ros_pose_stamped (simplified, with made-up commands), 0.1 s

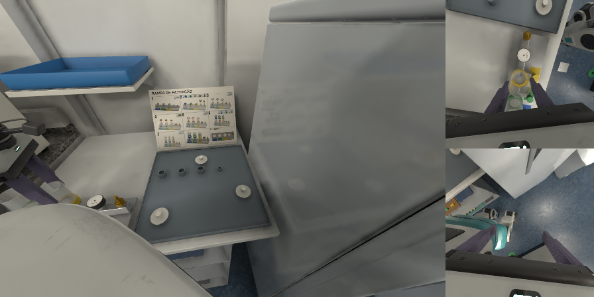R 161 -243 1178, 0 0 -100, 0 -100 0, 128. L 98 572 1010, 0 -1 -100, -52 -86 1, 55. Base. Head 31 40. Camera 142 44 1372, 65 40 -64, 52 -85 0
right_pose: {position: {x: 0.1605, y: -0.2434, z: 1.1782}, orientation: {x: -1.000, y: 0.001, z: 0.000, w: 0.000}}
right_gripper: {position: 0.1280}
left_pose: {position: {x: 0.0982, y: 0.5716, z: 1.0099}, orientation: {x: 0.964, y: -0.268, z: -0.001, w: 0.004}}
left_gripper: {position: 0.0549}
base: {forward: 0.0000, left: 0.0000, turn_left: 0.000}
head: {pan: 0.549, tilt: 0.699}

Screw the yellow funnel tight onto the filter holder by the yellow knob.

right_pose: {position: {x: 0.1606, y: -0.2431, z: 1.1788}, orientation: {x: -1.000, y: 0.001, z: -0.001, w: 0.000}}
left_pose: {position: {x: 0.0989, y: 0.5720, z: 1.0100}, orientation: {x: 0.878, y: -0.478, z: 0.001, w: 0.000}}
left_gripper: {position: 0.0451}
base: {forward: 0.0001, left: 0.0000, turn_left: 0.000}
